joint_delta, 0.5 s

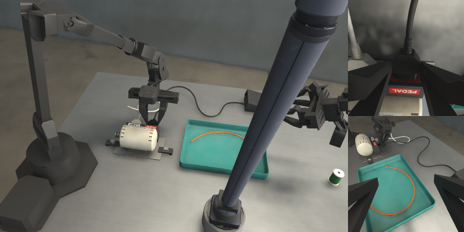R joints 56 -16 136 88 12 85, 255 -109 1034, 31 81 -49, 93 -36 0, 66. L joints 39 9 118 13 68 -144, 265 249 894, -32 -2 -95, 7 -100 0, 30. Camera -381 59 1503, 74 14 -65, 21 -98 3

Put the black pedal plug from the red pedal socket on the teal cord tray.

L473508438483558501490
